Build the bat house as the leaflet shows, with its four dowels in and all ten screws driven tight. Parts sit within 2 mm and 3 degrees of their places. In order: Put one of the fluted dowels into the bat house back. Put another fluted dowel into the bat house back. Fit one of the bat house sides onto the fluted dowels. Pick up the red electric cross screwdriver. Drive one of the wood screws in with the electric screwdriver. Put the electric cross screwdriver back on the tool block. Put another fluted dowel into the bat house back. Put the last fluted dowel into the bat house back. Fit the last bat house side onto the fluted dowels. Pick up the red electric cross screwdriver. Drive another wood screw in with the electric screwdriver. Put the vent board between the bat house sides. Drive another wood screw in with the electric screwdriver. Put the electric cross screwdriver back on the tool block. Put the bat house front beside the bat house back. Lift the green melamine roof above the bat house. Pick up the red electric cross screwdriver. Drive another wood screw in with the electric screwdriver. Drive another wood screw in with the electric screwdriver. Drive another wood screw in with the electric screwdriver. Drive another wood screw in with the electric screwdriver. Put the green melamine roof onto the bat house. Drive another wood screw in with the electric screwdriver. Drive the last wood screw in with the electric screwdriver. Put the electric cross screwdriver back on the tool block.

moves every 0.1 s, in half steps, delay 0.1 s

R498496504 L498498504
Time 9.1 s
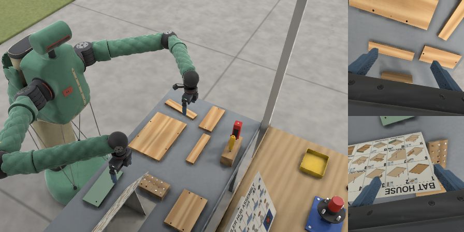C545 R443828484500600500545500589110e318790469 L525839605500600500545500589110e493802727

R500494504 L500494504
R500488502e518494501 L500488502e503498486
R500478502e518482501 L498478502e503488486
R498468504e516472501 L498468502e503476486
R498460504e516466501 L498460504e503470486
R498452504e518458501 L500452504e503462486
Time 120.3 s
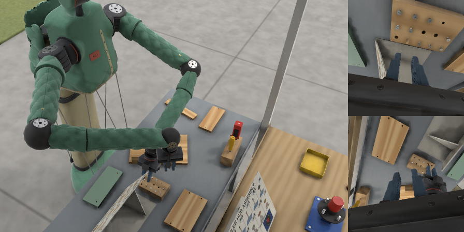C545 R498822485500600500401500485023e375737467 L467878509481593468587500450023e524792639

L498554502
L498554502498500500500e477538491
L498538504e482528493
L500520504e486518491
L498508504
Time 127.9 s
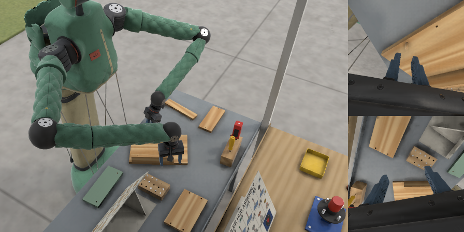C545 R499825499500600500402500479075e380739468 L466883606472593476563499422023e544786719

R514530633500484500500e579512519 L626484539506500492500e505438554
R514532635500484500500e583516523 L632488542509500490500e501448554
R514532635500484500500e591518527 L636488542509500490500e499450550
R512532631502486500500e592518531 L632490540509500490500
R512532633502486500500 L634488540509500490500
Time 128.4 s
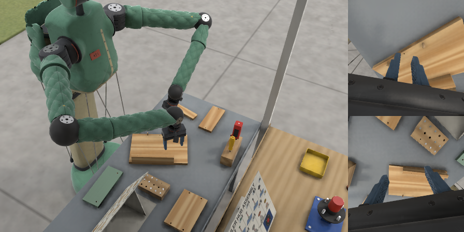C545 R503834532500600499406499466075e398740473 L497878615478596482563500422023e544771733

R512532633500484500500 L634488540509500488500
R512532629500484500500 L632488540509500488500e497472524
R512532631500484498500 L632488540509500488500e497478518
R512532633502486498500 L634486540509500488500e497482514
R512534633502486500500 L632488540509500490500e500484506
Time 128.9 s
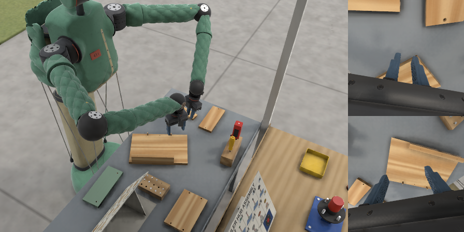C545 R507843566500600499411499454075e422744484 L532876626487599489563500422023e543762744

R512532629500484500500 L632488538509500490500e502486496
R512534631500484500500 L634488538509500488500e502492494
R512532629500486498500 L628486536507500488500e503496490
R512532629502486498500 L620486535507500490500e505494484
R510534631502484500500 L602488530507500490500
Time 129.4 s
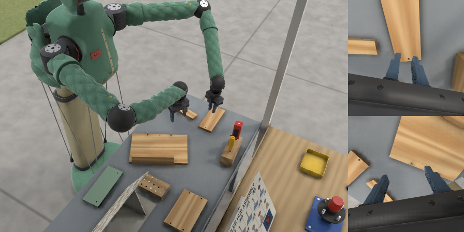C545 R510853600500600499418499442075e446751502 L567873637495600496563500422023e542758748

R511532627500484500500 L577490523506500492500
R510530631500484498500e580538603 L553488513504500494500
R510532629500486498500e574538606 L528494508502500496500
R510532629500486498500e568542610 L510496503
R511532625500486500500e560550612
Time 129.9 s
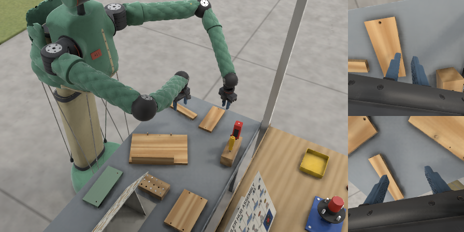C545 R514862635500600499427499432075e467760527 L586872642499600500563500422023e542756746

R513532625502484498500e553548613
R511538613502486498500e544548607
R507546581500490498500
R501552548
R499542520
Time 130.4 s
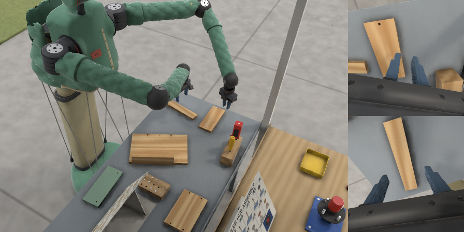C545 R517873664500600499436499423075e479770553 L586872643500600500563500422023e542756746

R498526504
R498510498
R498502498502498500500
hold
R498496500500500500500
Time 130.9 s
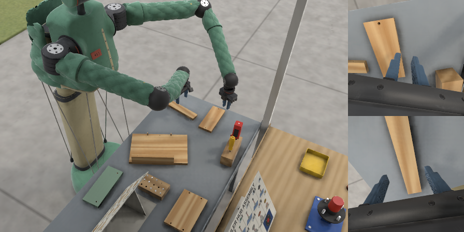C545 R517879667500600500437500423075e479775556 L586872642500600500563500422023e542756746

R496496500
hold
L494496496
hold
L494496496
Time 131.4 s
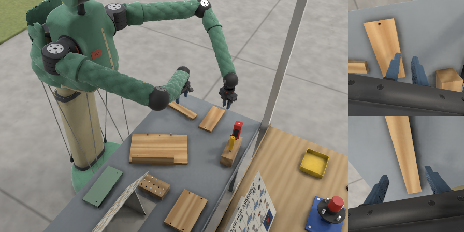C545 R517879667500600500437500423075e479775556 L586872642500600500563500422023e542756746

hold
hold
hold
R496508500
R496522498
R494538496
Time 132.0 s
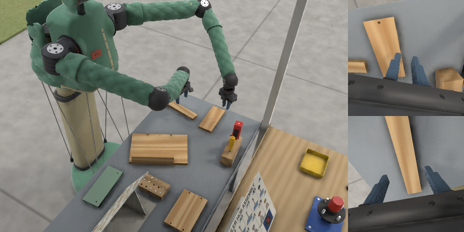C545 R517880667500600500436500423075e479776556 L586872642500600500563500422023e543756746

R494546496
R496550496
R496552498
R496550500
R498546500e499532520
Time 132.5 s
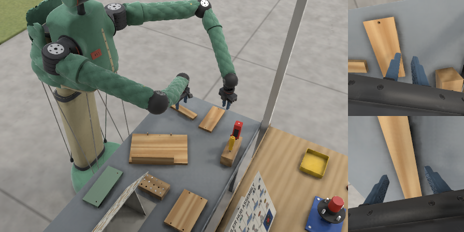C545 R516893666500600500436500423075e478784558 L586872642500600500563500422023e543756745

R498534500e499526518
R498520500
R498508498
hold
hold
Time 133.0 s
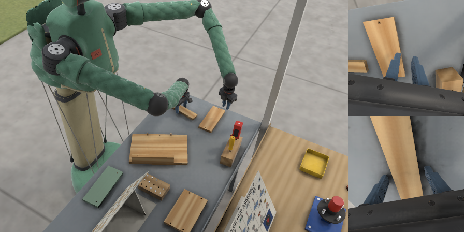C545 R517901666500600500437500423075e477788560 L586872642500600500563500422023e543756746

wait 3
R496498498
R494498498
R494496498
hold
hold
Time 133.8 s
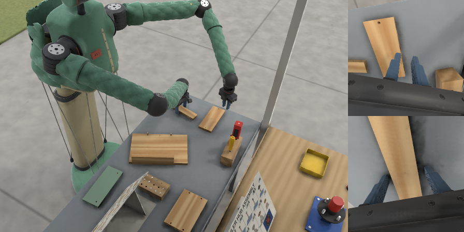C545 R516901665500600500437500423075e477788560 L586872642500600500563500422023e543756746

hold
R498498500500500500460 L498496500500500500522
R498498500500500500460
R496498498500500500460
R496496498500500500460 L496496500
R496496500500500498490
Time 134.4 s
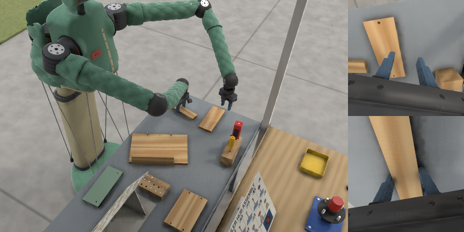C545 R516901665500600500437500423050e477788560 L586872642500600500563500422045e543756746

R498496500500500498490
R498490500500500500490 L490494495498504500500
R498474500 L477490487494510500500
R496452496 L456484471486522501500
R493430486502500496500 L427476452478538503500e498508508
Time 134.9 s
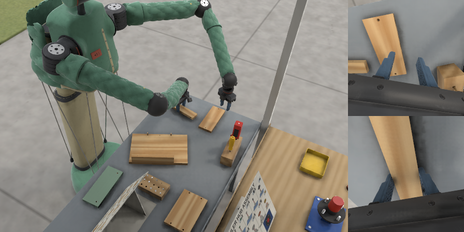C545 R516898665500600500437500423050e477787559 L583871640500600497559498419045e542756746

R486424461509502490500 L404470436470552502500e495512514
R474438424517504485500 L392464430466558502500e495518512
R466452394523506479500 L386464427464560504500e495524510
R463462384525508475500 L388466427464560504500e498530500
R463460382525508475500 L388464429464560504500e498534500
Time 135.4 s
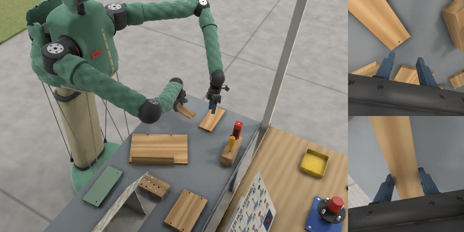C545 R511883648513598512435518426050e470778537 L558864623490595472516474405045e541758751

R463460386525508475500e386500357 L390466433466558506500e501538490
R464460388523508475500e383486369 L389466437466558506500e503540482
R462460388523508475500e371488376 L389464437464558504500e506542472
R464460392523506477500e360496388 L393464438466556504500e508544468
R462460390525506477500e344506393 L389464437466556504500e506554458
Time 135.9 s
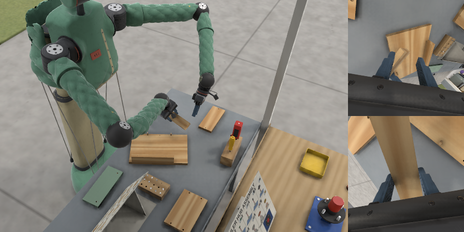C545 R503873619535588531437547438050e440775499 L531855606468583455471446421045e540765750

R464460390523506477500e339506406 L387468437466556506500e507560450
R468464400521506477500e352504425 L399482442472548504500e505560444
R473468418517506481500e383498449 L421502451480532503500e505552444
R479478443513504487500 L446514467488518501500e505538452
R488486465508502492500 L469516482
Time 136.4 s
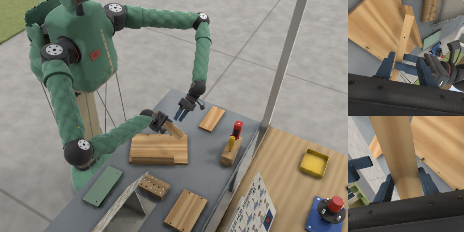C545 R495864594552573544445568452050e401776476 L507852592447571454447430452045e542776740

R495490486 L486510493
L496504500500500502500
hold
L498496502
R498498502
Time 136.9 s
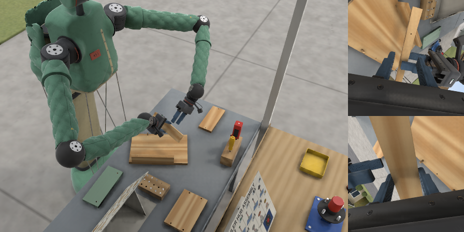C545 R495863590553571546446570454050e393776473 L505854590446570454447429454045e542779736

hold
R498498502 L498498502
R500500504
hold
R498498502
L498496502
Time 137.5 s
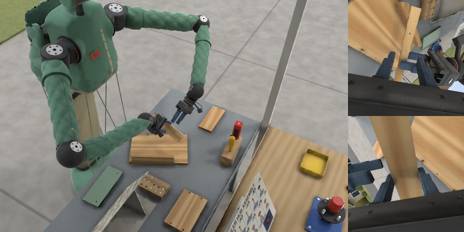C545 R495864591553571546446570454050e394776473 L505854590446570454447429454045e542779736

L498496502
L494502498
L488516491
L481528483
L471538474498500498500
L469538474e501530456
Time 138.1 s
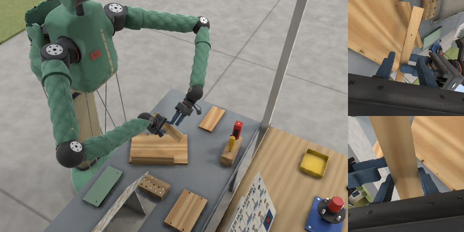C545 R495863591553571546446570454050e394776473 L503857588446570454447429454045e542781734

L473532480e500524460
L483516489e501512476
L490506495
hold
hold
